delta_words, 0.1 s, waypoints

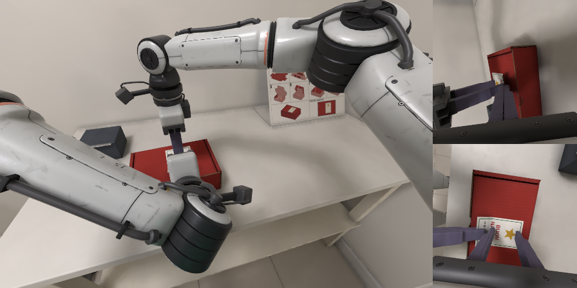R -109 321 350, 0 100 1, -30 -1 95, 52. L -88 318 291, -26 52 82, 16 86 -49, 0. Base. Head -16 39. Camera 411, 0 63 78, 100 0 0

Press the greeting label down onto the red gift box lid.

R down 6 away 1 tipaway 0 close 1 L up 8 near 2 tipaway 1 tipleft 1 open 11 B500500500 E498500
